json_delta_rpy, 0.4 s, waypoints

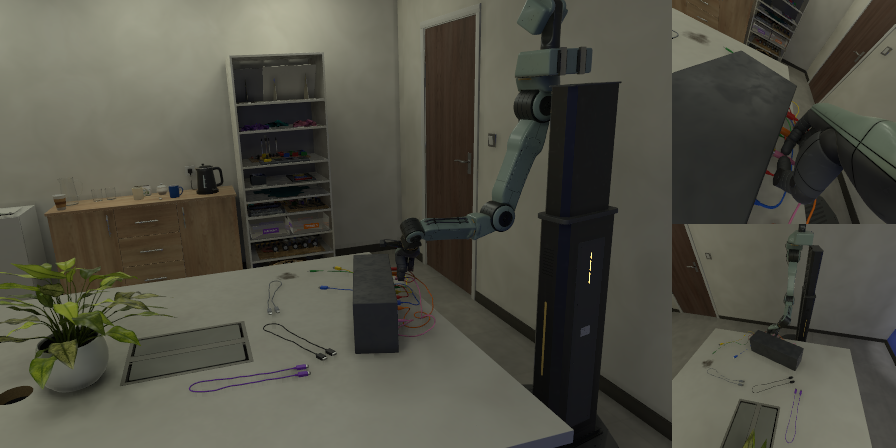R 273 456 864, 5 9 -100, 85 -53 -1, 0, tips 22 44 129, 25 65 131, 8 54 76, -13 52 68. Base. Camera -1240 1452 1574, 87 -42 -26, -45 -89 -5

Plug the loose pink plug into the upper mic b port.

{"arm": {"position": {"x": -2.4, "y": -5.8, "z": -1.0}, "rotation": {"roll": -0.1, "pitch": 0.0, "yaw": 0.4}, "thumb": {"thumb_x": 1.1, "thumb_y": 10.2, "thumb_z": -4.2}, "index": {"index_x": 3.0, "index_y": -13.9, "index_z": -10.6}, "middle": {"middle_x": 0.0, "middle_y": 0.0, "middle_z": -0.1}, "ring": {"ring_x": 0.0, "ring_y": 0.1, "ring_z": 0.0}}, "base": {"forward": 0.1, "left": 0.0, "turn_left": 0.0}}
